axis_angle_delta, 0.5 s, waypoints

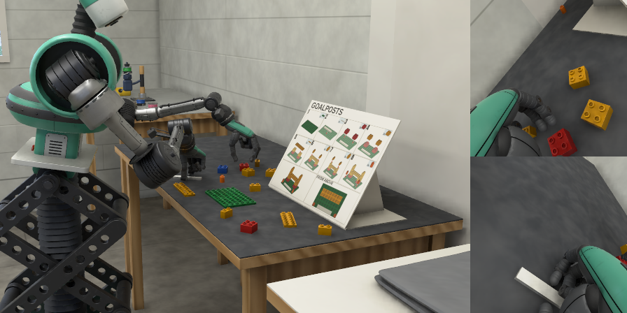R 348 232 -4, 0 -1 -100, 40 92 -1, 13, tips 17 27 106, 17 67 108, 6 44 74, -10 40 66, -21 39 59. L 547 312 45, 0 0 -100, -99 10 0, 39, tips 15 -20 124, 24 -74 125, 6 -74 125, -10 -40 67, -21 -39 60. Base. Camera 227 -1587 499, 15 96 -23, 99 -15 0

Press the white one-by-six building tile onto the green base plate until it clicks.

right position: 0.0 0.0 -0.1; rotation: -0.95 0.09 -0.30 0.1; gripper: 0.5; thumb: 0.1 0.5 0.0; index: 0.0 -0.8 0.0; middle: 0.0 0.0 0.0; ring: 0.0 0.0 -0.1; little: 0.0 0.0 0.0
left position: 0.0 0.0 0.0; gripper: 3.9; thumb: 0.0 0.0 0.0; index: 0.0 0.0 0.0; middle: 0.0 0.1 0.0; ring: 0.0 0.0 0.0; little: 0.0 0.0 0.0
base: 0.0 0.0 0.0
